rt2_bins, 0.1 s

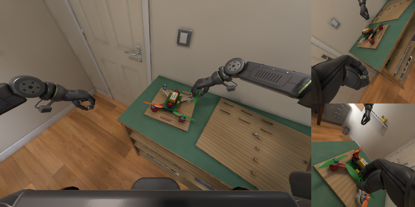R 530 -227 156, 1 4 -100, 25 97 4, 9, tips 13 28 104, 20 51 105, 5 50 105, -9 36 47, -18 35 43. L 433 319 172, 1 0 -100, -63 78 0, 10, tips 12 -29 105, 20 -50 105, 5 -52 105, -8 -36 47, -18 -35 43. Base. Head 0 50. Camera 130 0 563, 64 0 -77, 0 -100 0

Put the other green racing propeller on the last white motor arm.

0 138 138 128 127 128 102 255 128 128 128 128 128 128 128 128 128 128 128 128 128 128 128 128 128 128 128 128 128 255 128 128 128 128 128 128 128 128 128 128 128 128 128 128 128 128 128 128 128 128
